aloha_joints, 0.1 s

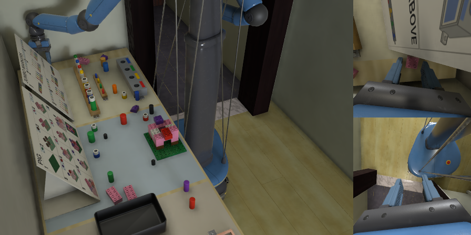R joints -1 -56 141 -1 -96 -4, 71 -218 88, -19 -1 -98, -9 100 0, 46. L joints 30 35 52 -9 -92 -60, 524 507 51, -16 9 -98, 50 87 0, 45. Torso joints 701. Base. Camera -1102 949 1056, 58 -47 -67, -63 -78 0
[0.516, 0.602, 0.909, -0.157, -1.604, -1.039, 0.48, -0.015, -0.976, 2.464, -0.011, -1.678, -0.072, 0.49, 0.701, 0.000, 0.000, 0.000]

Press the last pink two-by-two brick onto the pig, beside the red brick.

[0.515, 0.622, 0.805, -0.158, -1.517, -1.024, 0.05, -0.001, -0.978, 2.464, -0.014, -1.677, -0.087, 0.49, 0.701, 0.000, 0.000, 0.000]
